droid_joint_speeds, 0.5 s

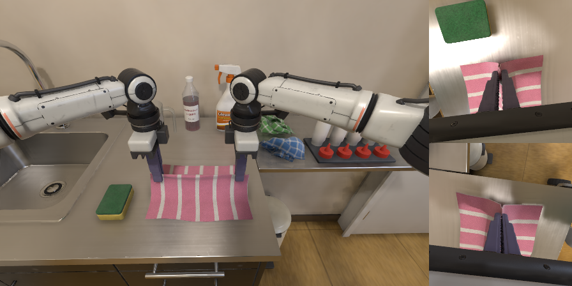R joints 92 15 -93 69 93 -89 -36, 546 -69 968, -1 0 -100, -100 0 1, 2. L joints 92 28 -91 77 91 -90 -41, 545 158 969, 0 0 -100, 100 0 0, 7. Torso joints 395. Base. Head 0 37. Camera 157 0 1378, 80 0 -60, 0 -100 0

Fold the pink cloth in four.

[0.02, -0.01, 0.01, -0.02, 0.01, -0.02, -0.01, 0.98, 0.02, -0.01, 0.01, -0.02, 0.01, -0.03, -0.03, 0.95, 0.000, 0.000, 0.000, 0.000, 0.00, 0.00]
